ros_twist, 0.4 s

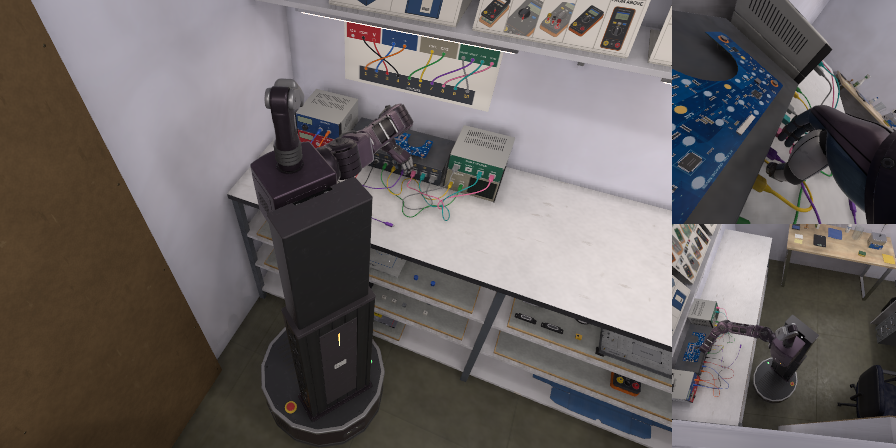R 307 -569 864, -3 -7 -100, -83 -55 7, 32, tips 13 17 104, 18 62 105, 3 61 105, -11 61 102, -23 63 92. Base. Camera -767 311 2125, 58 -31 -76, -50 -87 -3

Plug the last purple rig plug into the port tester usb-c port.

twist: {linear: {x: -0.006, y: 0.131, z: 0.076}, angular: {x: 0.36, y: -0.40, z: -0.33}}
gripper: {position: 0.031}
thumb: {thumb_x: -0.001, thumb_y: 0.004, thumb_z: 0.000}
index: {index_x: 0.000, index_y: 0.000, index_z: 0.000}
middle: {middle_x: 0.000, middle_y: 0.000, middle_z: 0.000}
ring: {ring_x: 0.000, ring_y: 0.000, ring_z: 0.000}
little: {little_x: 0.000, little_y: 0.000, little_z: 0.000}
cmd_vel: {linear: {x: 0.000, y: 0.000}, angular: {z: 0.000}}
